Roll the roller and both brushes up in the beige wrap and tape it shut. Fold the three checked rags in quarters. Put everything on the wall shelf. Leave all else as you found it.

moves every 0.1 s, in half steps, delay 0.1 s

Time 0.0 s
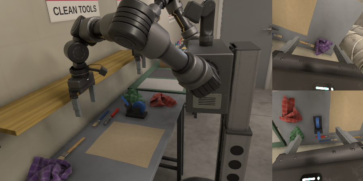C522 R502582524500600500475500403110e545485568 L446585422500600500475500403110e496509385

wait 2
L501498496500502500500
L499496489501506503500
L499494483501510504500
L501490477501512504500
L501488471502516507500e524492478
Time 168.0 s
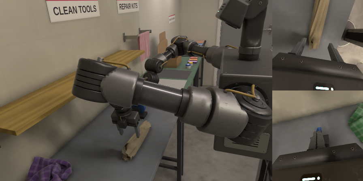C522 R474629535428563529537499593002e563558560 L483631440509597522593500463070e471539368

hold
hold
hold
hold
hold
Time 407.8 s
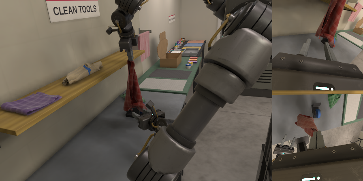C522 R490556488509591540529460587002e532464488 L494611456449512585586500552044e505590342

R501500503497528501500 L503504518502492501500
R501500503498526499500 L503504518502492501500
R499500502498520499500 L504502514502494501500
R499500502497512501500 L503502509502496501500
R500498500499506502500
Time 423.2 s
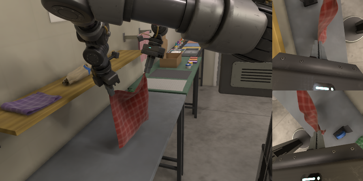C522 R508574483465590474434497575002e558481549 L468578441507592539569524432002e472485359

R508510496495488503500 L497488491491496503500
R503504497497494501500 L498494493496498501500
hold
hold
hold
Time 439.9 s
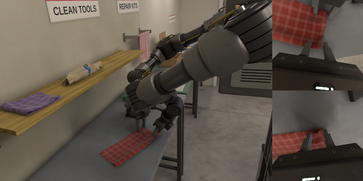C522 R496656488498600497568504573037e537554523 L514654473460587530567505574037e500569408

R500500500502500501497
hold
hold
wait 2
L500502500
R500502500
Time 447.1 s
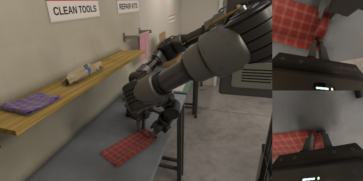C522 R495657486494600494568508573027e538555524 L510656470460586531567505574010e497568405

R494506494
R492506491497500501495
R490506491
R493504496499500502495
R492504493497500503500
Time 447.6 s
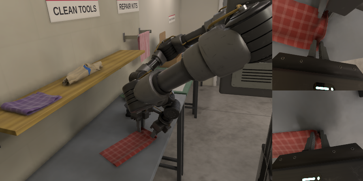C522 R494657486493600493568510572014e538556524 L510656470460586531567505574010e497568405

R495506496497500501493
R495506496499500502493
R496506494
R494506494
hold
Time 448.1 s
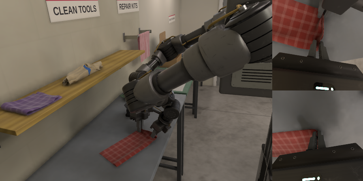C522 R493657484492599492568511572004e538556523 L510656470460586531567505574010e497568405

R497506497500500500495
hold
hold
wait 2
R498500499 L499498497
R498490499 L497490495503500499500
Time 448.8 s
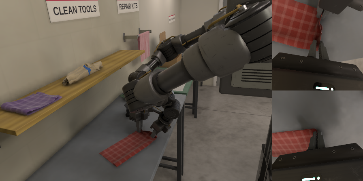C522 R492657484492599492568511572003e538556523 L510656470460586531567505574010e497568405

R496476499 L497474495504500499500
R497462497498500499500 L496462492506502502500
R496458492 L495458490508502502500
R491458489499500502500 L491458489508502502500
R489460488 L489460488508504501500
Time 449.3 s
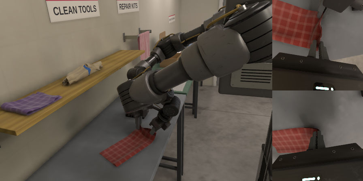C522 R491649483492599491568512572003e537551525 L509647468459584535568502574010e492565401

R487460487499500502500 L487462489508504501500
R485462487499500502500 L485462487506504500500
R486464485501498503500 L486464485506502500500
R485464482501500503500 L485464482508502501500
R482466479499500504500 L483466482508504501500
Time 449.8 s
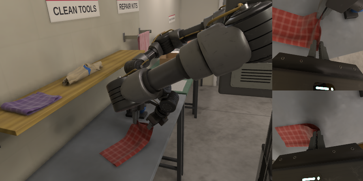C522 R488638479489599491567514573003e534545525 L506637465460581542570497572010e485560393

R482468479499500504500 L480470479506504500500
R480470479501500504500 L480472479506504500500
R478472476501500504500 L478472478507506498500
R478474476499500504500 L478474476507506498500
R476478475500500506500 L476476475507506498500
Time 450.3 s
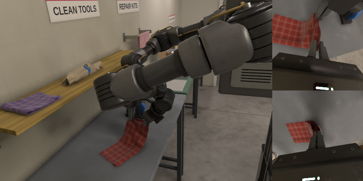C522 R482630473486599491567516572003e530541521 L500629459463579549573492568010e476552381

R475482473500498506500 L477482474507506498500
R474488470500498506500 L473486472509506497500e477470434
R471490472499500508500 L472490470509506497500e481476429
R471492472499500508500 L472492470508506496500
R473492472499500508500 L473492472508506496500
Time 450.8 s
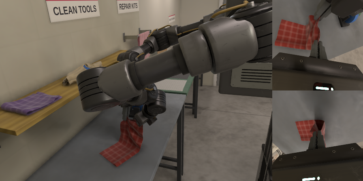C522 R475626465480597491566521573003e527540515 L493625451467576557576485564003e471545364

R480494477499500508500 L482494479507506498500
R488496486 L487496487504504499500
R494498494 L494498494
L498498499
hold
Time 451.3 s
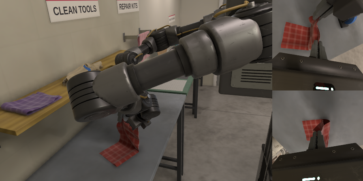C522 R471625461476597490564523573003e526540512 L489624447470574561578482560003e471544356

hold
hold
hold
hold
hold
hold
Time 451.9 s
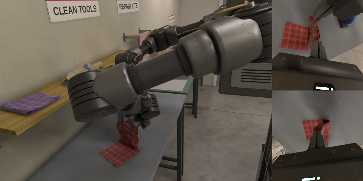C522 R471625461476597490565523573003e526540512 L489624447470574560578482560003e471544356

R499504497501500503500 L499504497503504499500
R496508494501502504500 L494508494503506499500
R492512491502506507500 L485514487504508499500
R489516488502508507500 L481518481506510500500
R485518487502504507500 L480518479506510500500
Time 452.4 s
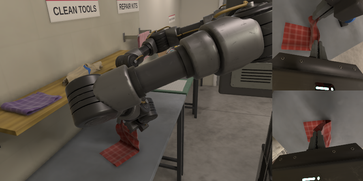C522 R469628460472596493566525571003e526542510 L486627444474572564581480555003e472546349

R482516484502502507500 L479514481506508500500
R482514484503502505500 L475514479504506499500
R482512486503500505500 L475514479503504499500
R480514483503500505500 L477516480503502497500
R480516483503500505500 L478518478505502497500
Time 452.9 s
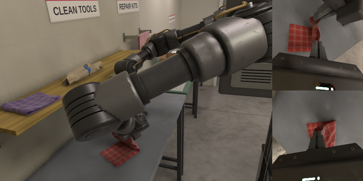C522 R464632455467594495566527571003e524545503 L480631439479570568583477550003e474547341

R482518484502500507500 L479520481504504499500e504500482
R482520484 L479522481503504499500
R482522484501498504500 L482522484
R484524484501498504500 L482524484501502498500e513520481
R484524484500500506500 L482526484503502497500e516524478
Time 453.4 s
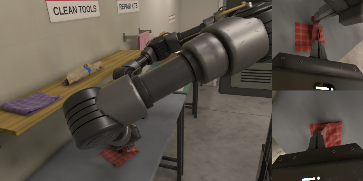C522 R459638451463593496564528572003e524548495 L474637434481568571584474547003e476549336

R484526484500500506500 L483528482503502497500e512518483
R486528485501500504500 L484528484503504499500e509516492
R487528487501500504500 L485528487503504499500
R487528489 L487530487
R489530490501500504500 L489530490501502498500
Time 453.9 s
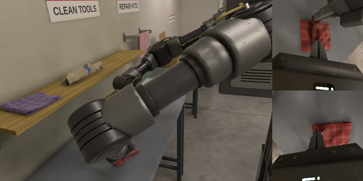C522 R455645447460592496563530572003e525553486 L470645430485567573585472544003e478554334

R489530490 L490530491503504497500
R489530488 L489530488
R492522491499498502500 L490524491501502498500
R496516494 L496516494501502498500
R496506499499500502500
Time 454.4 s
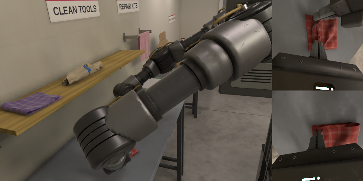C522 R453652444458591496562531572003e526558478 L467652427488566574585469542003e480558335

R500502500 L500502500
hold
hold
R499498497500500500519 L497500497500500500519
R497496497 L496498494
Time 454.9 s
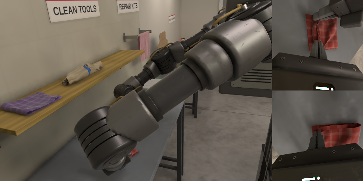C522 R453652444458591496562532572003e527558477 L467652427488566574585469541003e480558334

R495496496
R497498497 L498498499
R499498497 L498496499
R498496499 L496496499
R498496499
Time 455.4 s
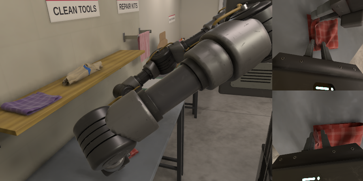C522 R452652443458591496562532572022e526557476 L466651426488566574585469541022e480557334

R499496497 L499498497
R497490495500500500503 L496490494500500500503
R496482494500500500505 L490482491500500500506
R496470494502500501500 L484472484
R497462497504500499504 L480462477500502500500
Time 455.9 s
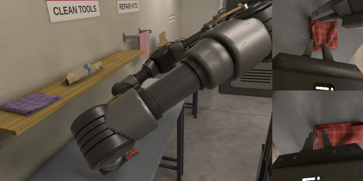C522 R451648442458591497562531572027e525555476 L464648424488566574585469542028e479554331

R508464502507502498500 L476458469498504499500
R517470506509502499503 L478460465499504497505
R524474510509502499500 L479460468501506498500
R525476512509504499504e492478518 L479462468499506497500
R529480514511504497500 L485464463499506497500
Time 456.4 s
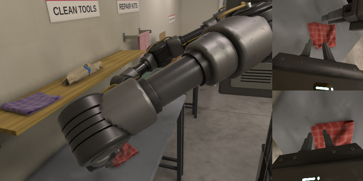C522 R455639444459591504564525573038e523549482 L458637415492567574587468538033e478544323

R534488513513504498500 L490464459501506498503
R541496511516506497500 L498468453500506500500
R542502512518506497505 L503470453500506500500
R547504511518506497500 L507470452500506500500
R546506513518506497500 L507470452500506500503
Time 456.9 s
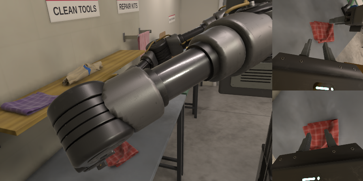C522 R466638447461590519567514573043e523549481 L458628403496567574588468533036e481536312

R546506513520506498500 L509472453500508500500
R544506512519506500504 L509472454500506500500
R534504507513504500500 L507480465500504500500
R523502506509504499500 L506486477500504500500
L503494490
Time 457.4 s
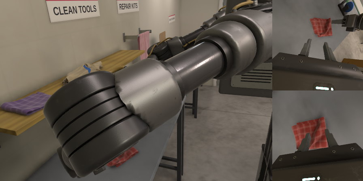C522 R476639450462587533571504571047e524552477 L460622392500567575590468529039e486530303

hold
hold
R502500501 L500500500
R503500499
hold
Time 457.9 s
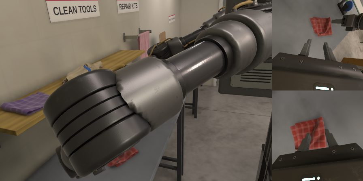C522 R476640450463587534571503570047e524552477 L460621392500567574590468529039e486530303

hold
hold
R502502501
hold
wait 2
R501504503
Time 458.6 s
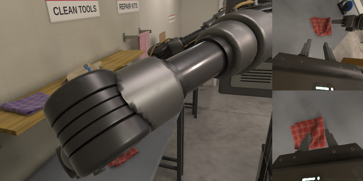C522 R476640450463587534571503570047e524552476 L460621392500567574590468529039e486530303

R501512504
R503522505
R504528506500500500497
R504530506
R504532508499500502500
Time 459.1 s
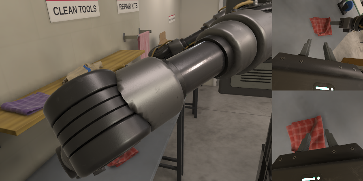C522 R477646451463586534571503570044e525555476 L460621392500567574590468529039e486530303

R503534505
R501532503
R499524502
R500516500
hold
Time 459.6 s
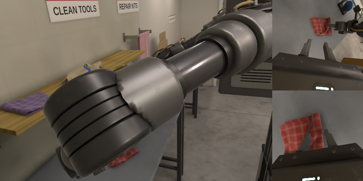C522 R477653452462586534571503570044e527560475 L460621392500567574590468529039e486530303

hold
R500500500
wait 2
R500502500
R500504500
R502504501
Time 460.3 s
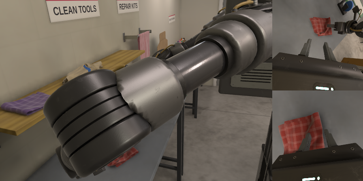C522 R477654452462586534571503570044e528560475 L460621392500567574590468529039e486530303

R502504501
R500506500
R500506500
R502506501
R502506501500500500495
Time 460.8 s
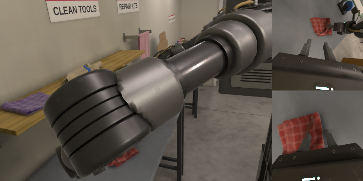C522 R477655452462586534571503570044e528561475 L460621392500567574590468529039e486530303

R498504499
R497504497498500499490
hold
R498504499500500500496
R497506497
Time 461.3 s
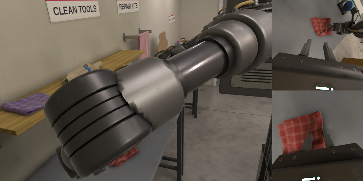C522 R477656452462586533571504570030e528561474 L460621392500567574590468529039e486530303

R497504497499500502496
R497504497
R496504499498500499495
R497506497
R497506497498498499496
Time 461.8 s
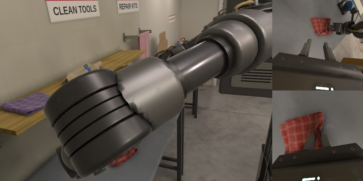C522 R476656451461586533571505570022e528561473 L460621392500567574590468529039e486530303

R497504497
R496504499500500500495
hold
R496506499500500500493
R495506496498500499493
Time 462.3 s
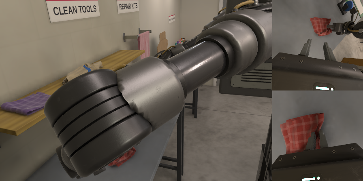C522 R475656450461586532570506571006e528561473 L460621392500567574590468529039e486530303

R494504494
R494504494
R494504494
hold
R499506497
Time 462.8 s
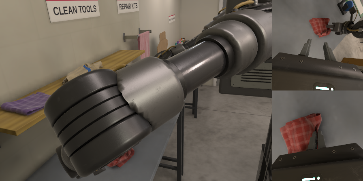C522 R474656449461586532571506571005e528561471 L460621392500567574590468529039e486530303

hold
hold
hold
R500494500
R500484500e497498516
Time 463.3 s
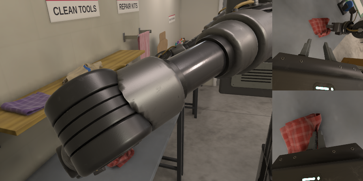C522 R474655449461586532571506571004e528560471 L460621392500567574590468529039e486530303

R500468500e496494524
R502456501500498500500
R503448503
R506448502
R506448502498500499500
